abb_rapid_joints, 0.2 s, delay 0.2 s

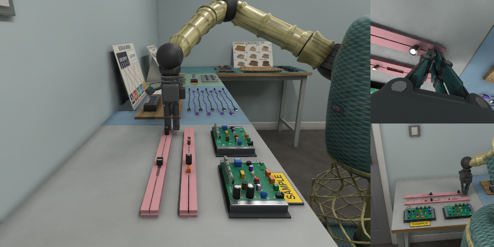R joints 122 29 53 103 115 67 63, 734 -79 35, -1 0 -100, -6 -100 0, 7. Torso joints 450. Camera 729 772 327, -5 -95 -32, -100 5 -1
MoveAbsJ [121.6,28.8,53.2,102.7,114.7,66.7,63.2], vmax, fine, tool0;
g_MoveTo 6.9;
Set_torso [450.2];

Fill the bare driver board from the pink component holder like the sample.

MoveAbsJ [124.9,29.8,54.0,106.2,116.2,68.0,65.1], vmax, fine, tool0;
g_MoveTo 0.0;
